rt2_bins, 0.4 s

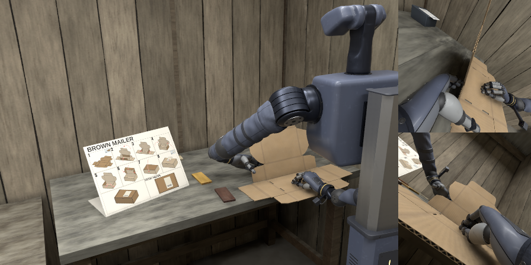R 409 -10 807, 80 26 -54, 51 18 84, 0, tips 15 54 120, 22 58 127, 4 55 127, -13 51 121, -28 49 110. L 499 133 864, -75 -53 -40, -63 76 17, 96, tips 15 12 123, 21 -106 124, 4 -107 126, -13 -107 121, -28 -104 102. Base. Camera -893 744 1522, 93 -22 -30, -24 -97 -4

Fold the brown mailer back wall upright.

0 128 128 128 128 128 128 254 128 128 128 128 128 128 128 128 128 128 128 128 128 128 128 130 128 127 128 128 128 0 128 128 128 128 128 128 128 128 128 128 128 128 128 128 128 128 128 128
